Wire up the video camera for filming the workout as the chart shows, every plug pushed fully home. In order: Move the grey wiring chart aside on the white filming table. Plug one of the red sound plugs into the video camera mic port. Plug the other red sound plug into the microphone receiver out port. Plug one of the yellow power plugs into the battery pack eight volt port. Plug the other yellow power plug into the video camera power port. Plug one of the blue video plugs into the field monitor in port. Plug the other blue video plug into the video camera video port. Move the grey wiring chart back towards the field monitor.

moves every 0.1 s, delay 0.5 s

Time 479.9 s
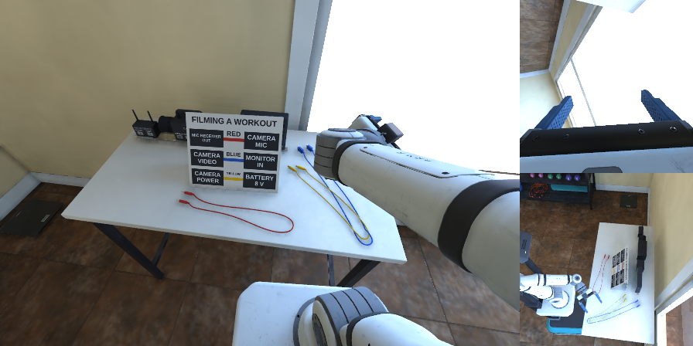C548 R578576346577534554452473584110e549518230

hold
B500500502
B500500507
B500500515
B499500526
B499500537
R499500500 B500500547
B500500556
B499499565
B499499575
B500499585
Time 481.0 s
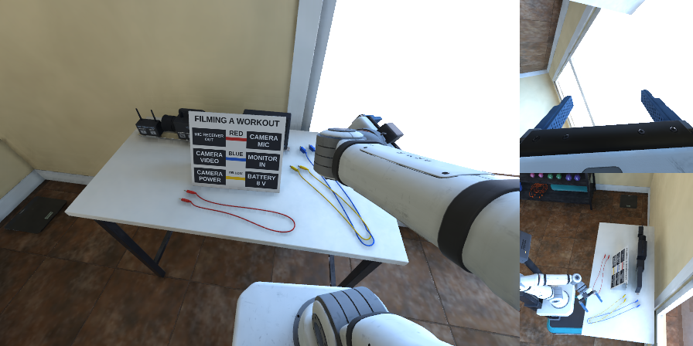C548 R578576346577534554452473584110e549518230

R499500501 B499498593
B499497600
B499498605
R499500501500499500500 B500498612
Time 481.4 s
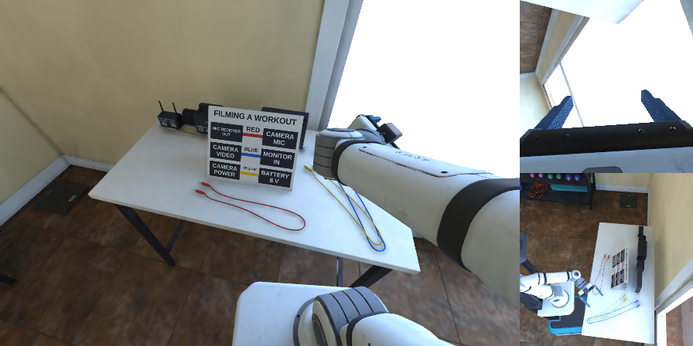C548 R578576346577534554452473584110e549518230

B498495615
R502499497 B499497619
B501498622
B498493618
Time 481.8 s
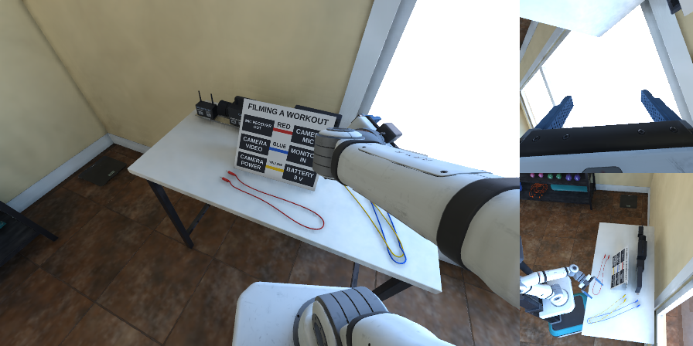C548 R578576346577534554453473584110e549518231

B497492615
B499496612
B496492609
B493488598
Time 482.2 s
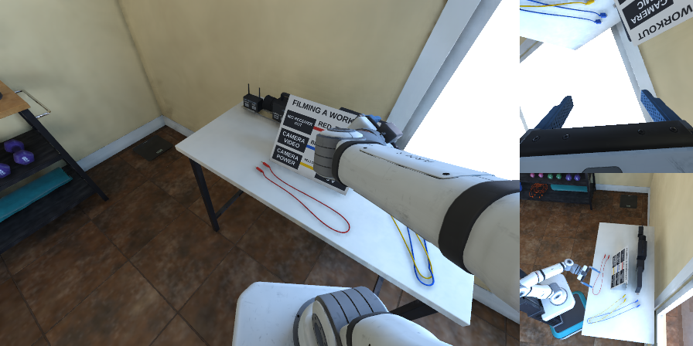C548 R578575347576534555452472583110e548518231

R507498493 B498495585
B499494589
B499489584
B503492585
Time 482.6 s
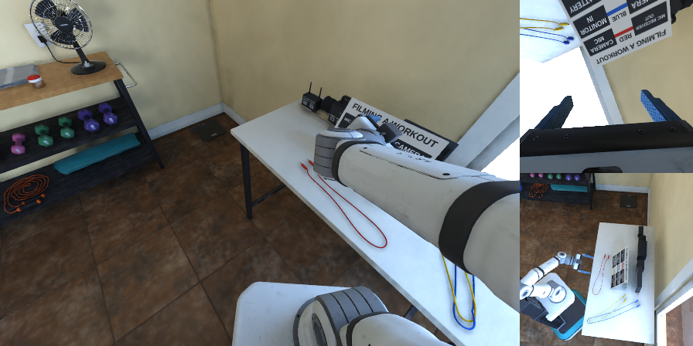C548 R578576346576534555452473583110e550518229

B504492587
B499486575
B500488565
R500500500 B503491556
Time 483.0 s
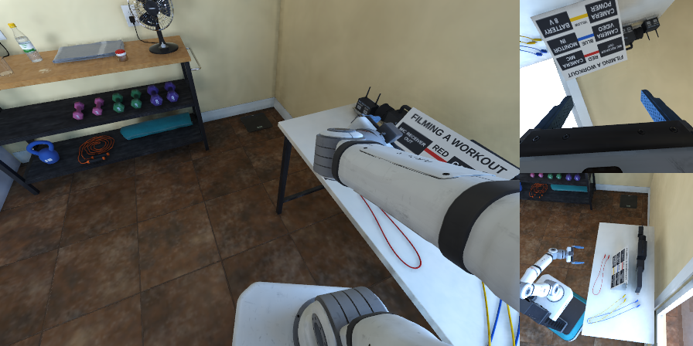C548 R578576346576534555452474584110e551517228

B502488550
R506499496 B503486544
B504488540
R496501504 B503486535
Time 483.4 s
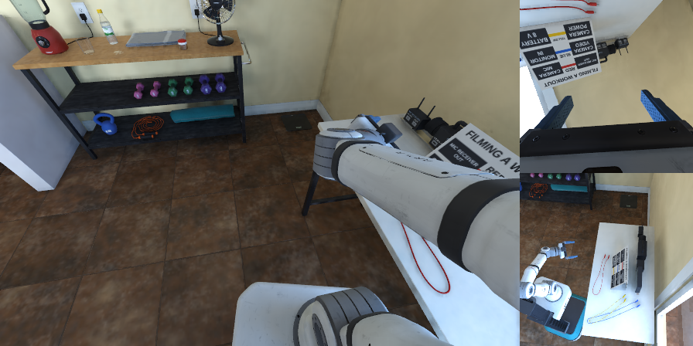C548 R578576346576534555452473584110e549518230

R501500500500501500500 B502485527
B503486519
B506486513
B514486511
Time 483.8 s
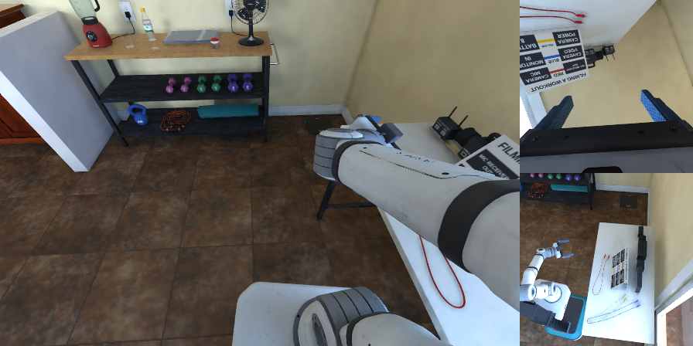C548 R578576347576534555452472583110e548518231

B523486512
R500501502 B532487516
B539488520
B545489522
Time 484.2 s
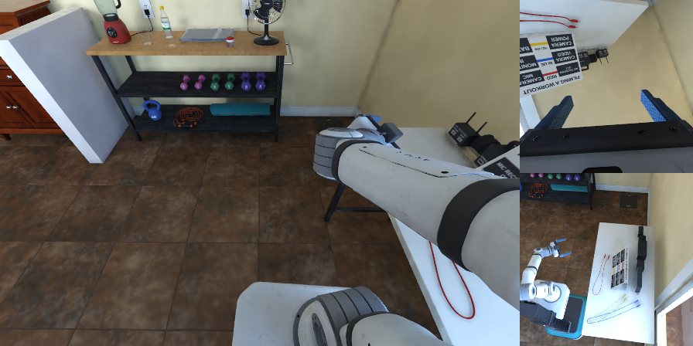C548 R578576346577534555452473584110e549518231

B550490524
B553491526
B553492528
B552493530
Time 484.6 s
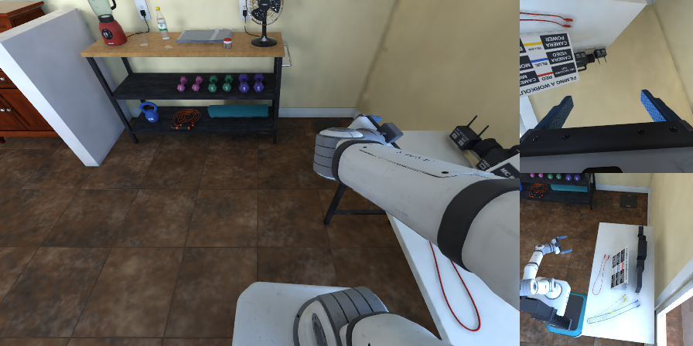C548 R578575346577534555452473584110e549518231

B549494531
B543495533
B537496533
B529496531
